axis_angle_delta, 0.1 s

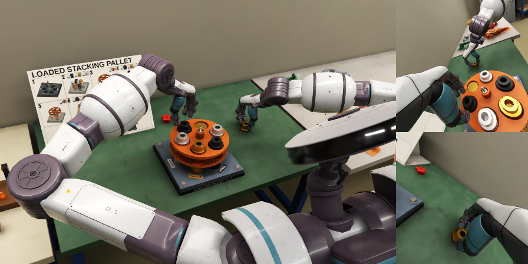R 801 -206 37, 0 0 -100, 100 9 0, 27, tips 22 34 153, 34 79 154, 9 82 154. L 732 113 188, 0 -1 -100, -57 82 -1, 47, tips 22 -24 153, 33 -92 154, 9 -92 155. Base. Camera -185 485 921, 70 -34 -63, -37 -92 8

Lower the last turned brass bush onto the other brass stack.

right position: -0.1 0.5 2.0; rotation: -0.36 -0.93 -0.04 0.1; gripper: 1.2; thumb: 0.2 2.4 -0.7; index: -0.2 -1.1 -0.3; middle: -0.1 -1.3 -0.4
left position: -0.9 4.2 1.1; rotation: -0.54 0.83 0.13 0.1; gripper: 4.7; thumb: 0.0 0.0 0.0; index: 0.0 0.0 0.0; middle: 0.0 0.0 0.0
base: 0.0 0.0 0.0
